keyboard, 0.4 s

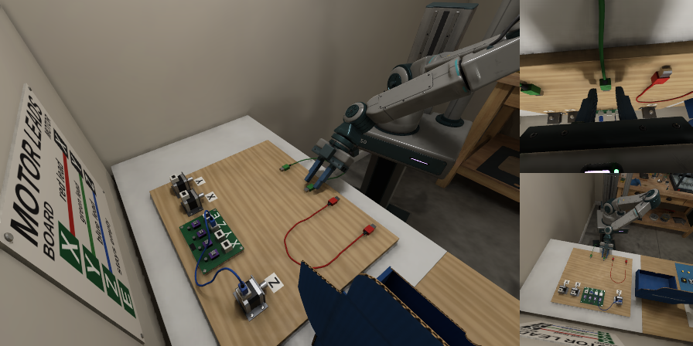R 135 501 513, -59 71 -40, 57 1 -82, 27. Base. Camera 1397, -3 67 75, 100 5 0

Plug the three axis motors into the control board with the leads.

> a1 f9
